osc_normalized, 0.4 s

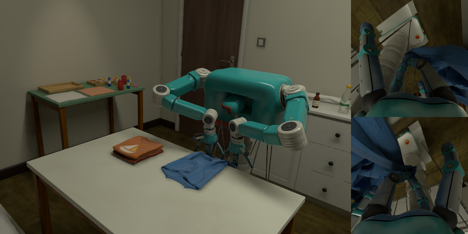R 241 -56 -19, -13 -3 -99, -95 -28 14, 0, tips 0 -6 124, 76 0 121, 0 8 124, -75 0 122. L 231 102 -21, -14 -3 -99, 95 28 -14, 0, tips 0 -1 123, 82 0 119, 0 -9 127, -76 0 122. Base. Camera 1380 717 655, -70 -63 -33, -68 74 3

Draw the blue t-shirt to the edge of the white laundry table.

[-0.002, 0.000, -0.006, 0.000, 0.000, 0.000, 1.00, 0.000, -0.058, 0.027, 0.030, 0.000, -0.014, 0.000, 0.060, 0.034, -0.037, 0.000, -0.018, -0.001, -0.001, -0.008, 0.000, 0.000, 0.000, 1.00, 0.000, 0.066, 0.030, 0.029, 0.000, -0.019, 0.000, -0.067, 0.042, -0.038, 0.000, -0.019, 0.000, 0.000, 0.000]
